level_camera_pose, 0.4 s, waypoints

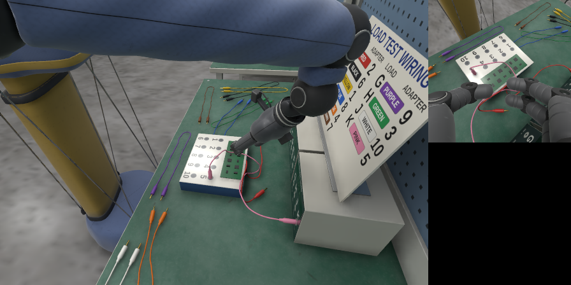R 73 424 493, -34 81 48, 80 -2 60, 20, tips 0 -22 159, 15 20 160, -15 20 160. Base. Camera 1416, -3 65 76, 100 5 0
R518606373466581548580498560020t500500500i500500500m500500500 B500500500

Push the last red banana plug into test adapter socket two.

R525608373462590520545499589020m500501500
